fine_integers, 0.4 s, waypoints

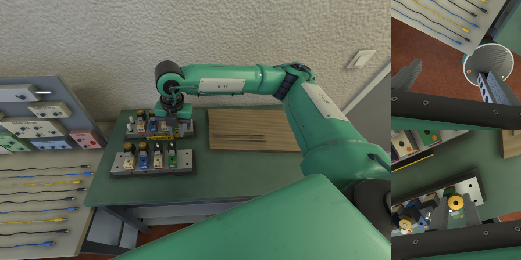R 479 -84 142, -1 0 -100, -46 -89 0, 24. L 383 449 289, 0 0 -100, 0 -100 0, 110. Base. Head -20 49. Camera 128 -25 554, 62 -23 -75, -34 -94 0
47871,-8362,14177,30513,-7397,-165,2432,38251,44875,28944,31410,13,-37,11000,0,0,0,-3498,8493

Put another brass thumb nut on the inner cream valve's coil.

47667,-1082,14268,31043,-4632,-175,17,38255,44927,28921,31410,12,-18,11000,11,39,4,-3495,8492
